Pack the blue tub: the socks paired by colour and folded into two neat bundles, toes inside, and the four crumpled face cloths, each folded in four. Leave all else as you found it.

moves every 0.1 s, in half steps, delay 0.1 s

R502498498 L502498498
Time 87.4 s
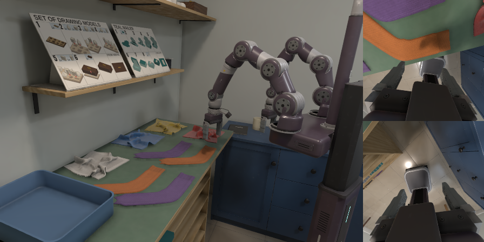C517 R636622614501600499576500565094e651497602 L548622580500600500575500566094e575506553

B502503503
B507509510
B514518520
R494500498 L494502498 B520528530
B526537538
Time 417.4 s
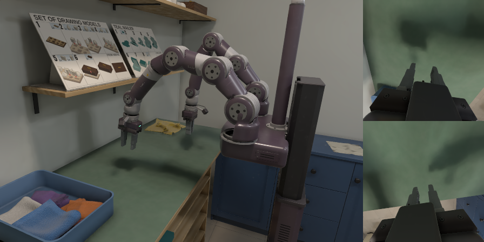C517 R522621594500600500538501593026e543498584 L449618528489599505591512461042e502515502

B500428499
B500430500
B500432499
B500434499
B500436499
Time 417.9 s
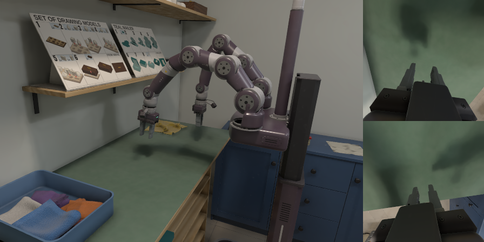C517 R537621630500600499538501593026e558498620 L463618564489599505591512461042e517515538

B500439499
B500443499
B500447500
B500451500
B500455500
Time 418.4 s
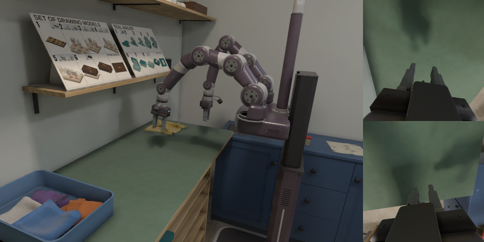C517 R549621659500600499538501592026e570498648 L476618593489599505591512460042e529515566

B500460499
B500465499
B500470500
B500475500
B500481500
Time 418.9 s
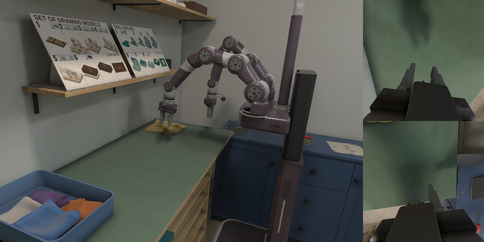C517 R556621676500600499538501592026e578498666 L483618611489599505591512460042e536515584

B500487500
B500493500
hold
hold
hold
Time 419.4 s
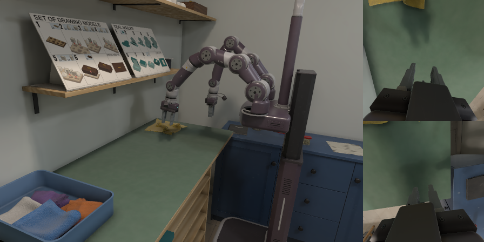C517 R558621679500600500538501592026e579498669 L484618614489599505591512460042e537515587

hold
hold
R494498504500492500508 L505500508500500500492
R484498507500484500500 L507504516
R475500512502476500500 L508508524502498500500
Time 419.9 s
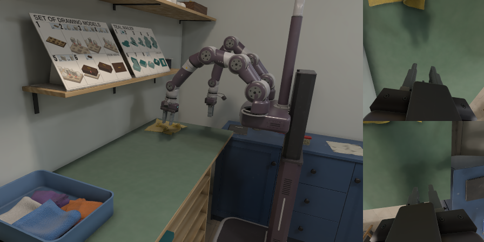C517 R556621680500600500533501594034e579499669 L485618615489599505591512460034e537515588

R467502514502470500500 L510512531
R463504517502468500500 L511514535502498500500
R463506517502468500500 L511514537
R463506517502468502500 L511514537502498500500
R463506517502468502500 L509514539
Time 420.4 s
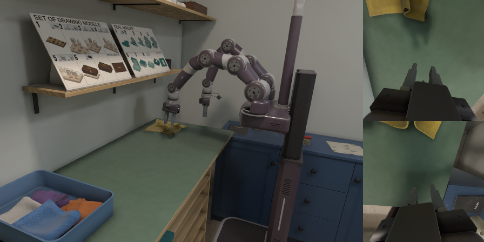C517 R545623684500600501503499600034e575504670 L487622625489599506592512462034e538520594

R465506519502466500500 L509516539502498498500
R463508519502466500500 L509516539
R461510519502468502500 L509516539502498500500
R463512517502468502500 L509518541502498500500
R463514517502468502500 L507518544502498500500
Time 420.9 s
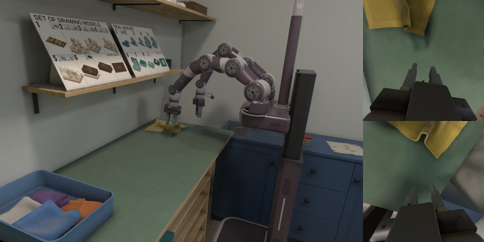C517 R535626690500600502472498596034e570511672 L489627637490599507593511464034e538527600

R461516517502468502500 L507518546502498500500
R463520519502468502500 L505520546502498500500
R461524519502466502500 L505520546502498500500
R461528519502466502500 L505524544502498500500
R463530519502468502500 L503526544502498498500
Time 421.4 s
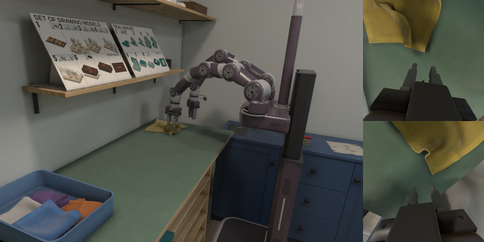C517 R524633695498600502443497582034e565522675 L490634650491599507593511466034e539538608

R463536519502468502500 L501532542502496498500
R465540517502468502500 L501536536
R471536512502474504500 L498532528500498500500
R481526509502482504500 L499524518500498500500
R492514505 L501514508
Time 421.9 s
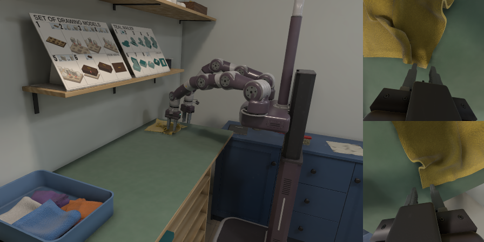C517 R515643700496600503423495564034e561535677 L489643659493600507594509469034e539555612

R500502498502498500500
hold
hold
hold
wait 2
L502496496
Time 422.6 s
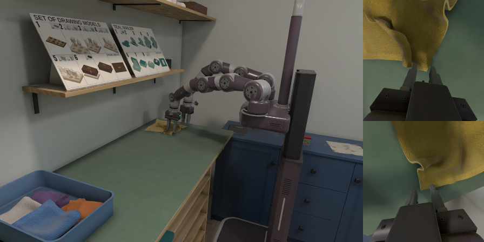C517 R515643700496600503423495563034e561536677 L489643660492599507594509469034e539556612

R502498498
hold
hold
R500502498 L504502496
R500508498 L504508498
R500514498500502500500 L504514498
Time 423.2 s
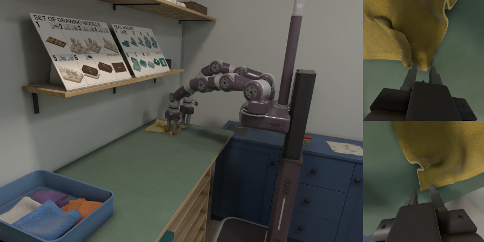C517 R514645700496600503423495564034e561537677 L489644660493599507594509469034e539557612

R498518498 L504516498500502500500
R498520496500502500500 L504518496
R498520496500502500500 L504518496
R498514498500502500500 L502514498500502500500
R500510498 L502508498e500524500
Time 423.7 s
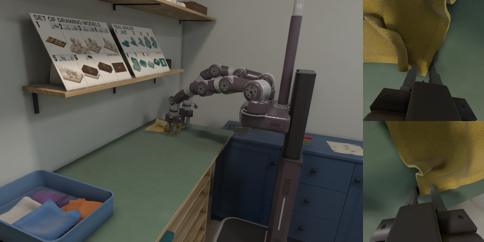C517 R513650700497600503424496565034e560543677 L489649660493600507594509467034e539563612

Re500508500 L504504498500500500500e498514500
Le498508502
hold
R502502498
R502502498498500500492 L504502498500500500492
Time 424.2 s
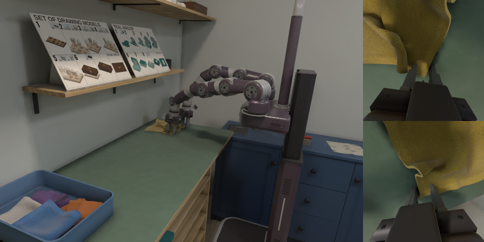C517 R513650700497600503424495565034e560544677 L490650660493600506594509467034e539563612

hold
R504504498500500498492 L504502496500500498492
R504502496500500498500
R506502496498500498492 L506502494500500498492
hold
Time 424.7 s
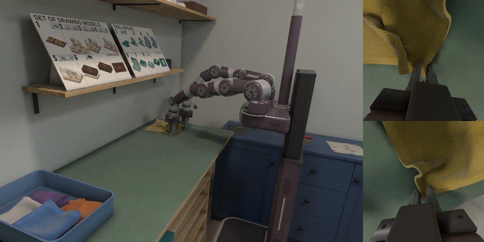C517 R513650700496600503425495565013e560544677 L489650660493600506594509467013e539564612

R506504496500500498495 L508504493498500500494
hold
R508504495498500498497 L508504493500500498497
hold
hold
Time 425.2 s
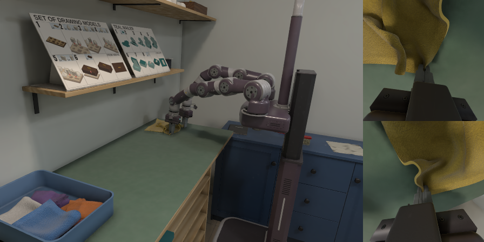C517 R513650700496600502425496566003e560544677 L490650660493600506594509467005e539563612

R508504493
R508504493500500498497
hold
hold
R510496495500498498500 L509496491
R512488495500494500500 L513490489500500500500
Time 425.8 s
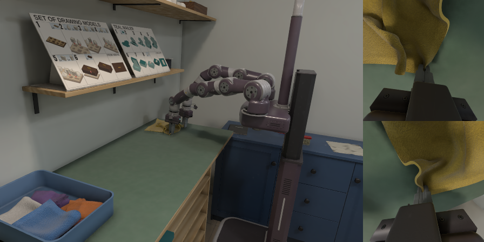C517 R513650700496600503425496566003e560543677 L490650660493600506594509467005e539561612

R514476495502492504500 L517478487502502502500
R514466493504490506500 L517466485504502504500
R514460493506490506500 L517460483504502504500
R514460493506490506500 L517460481502502504500
R513460491504488506500 L517460481500502506500
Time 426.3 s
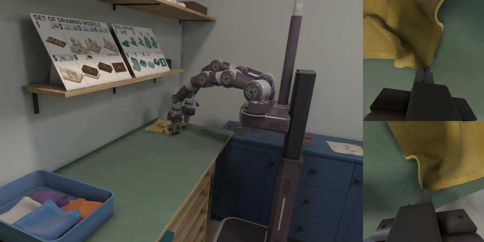C517 R516643698492600506420490559003e562531676 L494643656490599509593512466004e540543611

R513458491502488506500 L515458479499502508500
R511456491502488506500 L512456477499502508500
R511454489504488506500 L512456475498504506500
R511454485504490506500 L512454475496504506500
R513454485504490504500 L512454473496502506500
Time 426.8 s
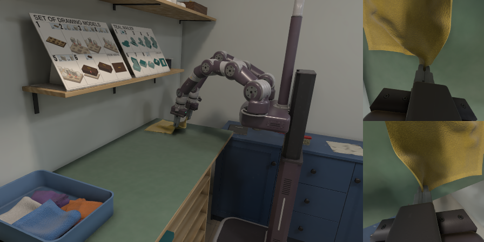C517 R519631696485599508415483549003e567517674 L497631651484598509591519464004e544527608

R513456487502490502500 L514454475
R513456487500492502500 L514456473498500502500
R515456485500494502500 L514456475
R515454485 L514456475
R515454485500496500500 L514454473
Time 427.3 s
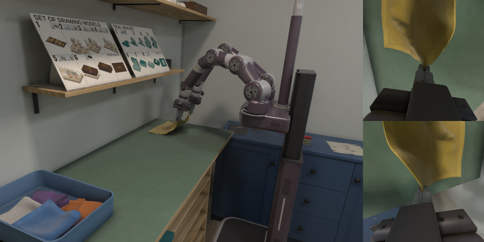C517 R523619693482598508412480543003e573506670 L501619644481598508590521463004e549514603

R515456483500494500500 L516454473
R515456483502494500500 L516456473
R517456483502494500500 L516458473
R519458483500494500500 L516458473
R519458483 L516458473
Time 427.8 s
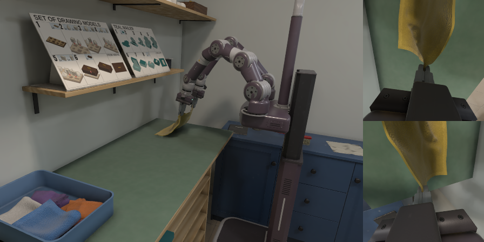C517 R527607689481598508410479538003e580496666 L505607637481598508590521463004e554503597

R519460483 L518460471
R521460480 L520460469
R521460478 L520460469
R520460476 L520460471
R521464478 L520462472
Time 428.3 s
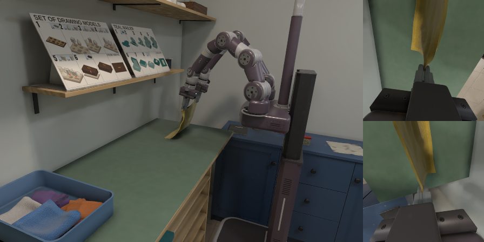C517 R532597684481598508410479538003e588488661 L509596629481598508590521463004e560494589

R521466480 L518464473
R517466485 L514466477
R515468487 L513468481
R511470489 L511472485
R509472491 L509474487
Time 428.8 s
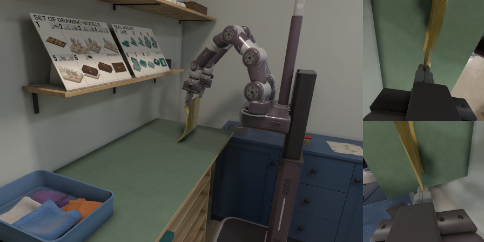C517 R536588679481598508410479538003e595483657 L513587623481598508590521463004e566487583

R510474493 L509474487
R510476493 L507476489
R506480496 L504482494
R504488500 L502486496
R502494502
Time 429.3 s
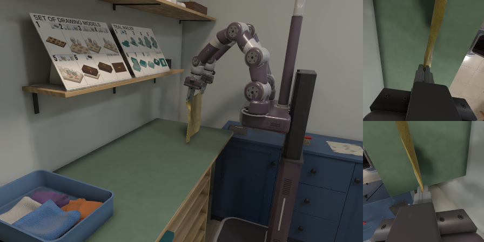C517 R538582678481598508410480538003e599480656 L515582621481598508591521463004e569485580

hold
hold
R502498500
hold
hold
